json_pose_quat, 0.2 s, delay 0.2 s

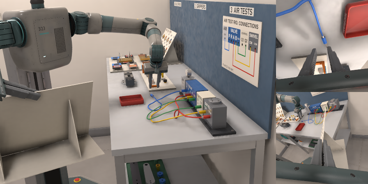R 524 -424 1163, 14 86 -49, 76 -41 -50, 3. L 418 450 934, -34 36 -87, -73 -68 0, 34. Base. Camera 1332 -977 1450, -56 77 -31, 82 57 -6
{"right": {"position": [0.524, -0.424, 1.163], "rotation": [0.427, -0.797, -0.333, -0.268], "gripper": 0.003}, "left": {"position": [0.418, 0.450, 0.934], "rotation": [0.101, -0.887, 0.384, 0.237], "gripper": 0.034}, "base": [0.000, 0.000, 0.000]}

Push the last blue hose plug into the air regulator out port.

{"right": {"rotation": [0.429, -0.797, -0.332, -0.267], "gripper": 0.000}, "left": {"position": [0.403, 0.448, 0.927], "rotation": [0.081, -0.915, 0.310, 0.245]}}
